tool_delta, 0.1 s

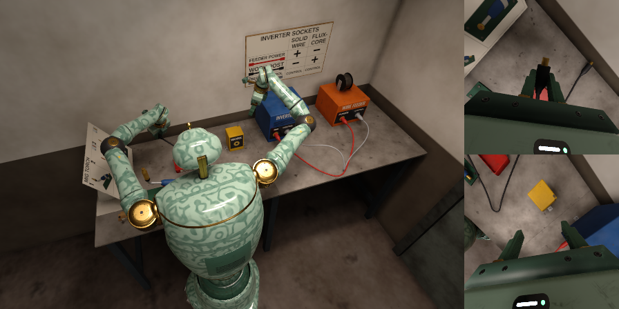R 78 890 1126, -29 96 5, 20 1 98, 76. L -423 1008 1060, -28 93 24, 66 0 75, 23. Base. Camera 2020, -2 74 67, 100 3 0

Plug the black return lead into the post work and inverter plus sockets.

R499500500500500500500 L492523496499500503477 B499505514
